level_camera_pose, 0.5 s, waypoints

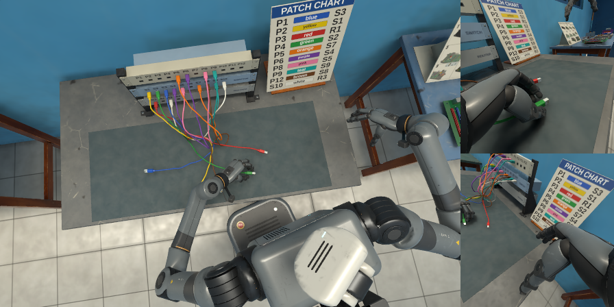R 482 972 297, -24 95 -18, -56 2 83, 96, tips 17 -13 122, 29 106 123, 6 107 125, -18 107 121. L 72 1175 172, 56 83 -2, -38 24 -90, 20, tips 18 -29 124, 25 -65 125, 6 -65 125, -13 -41 67. Base. Camera 1196, 0 98 21, 100 0 0
R620743324476595482444502583096t500500500i500500500m500500500r500500500 L518794293556583498462524410020t500500500i500500500m500500500r500500500 B500500500

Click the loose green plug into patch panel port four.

L519795293556583498462524410000t499492499i499512500m500511500
